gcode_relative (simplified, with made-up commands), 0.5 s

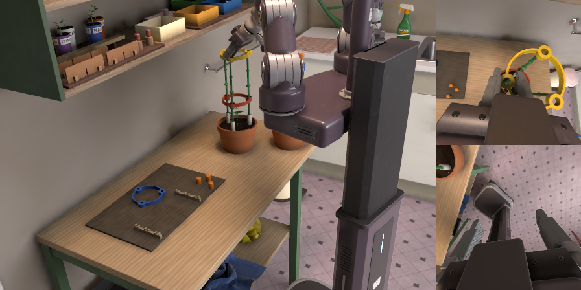R 130 -406 401, 0 0 -100, -58 -82 0, 94. L 530 -75 445, 67 9 -74, 15 -99 1, 26. Base. Camera -712 1148 977, 65 -59 -47, -69 -72 -6

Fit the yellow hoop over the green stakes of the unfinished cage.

T1 G91 G1 X0.0 Y-0.3 Z-0.1
T2 G91 G1 X6.4 Y-6.5 Z-16.0 A1.2 B-0.1 C3.5 S0.1
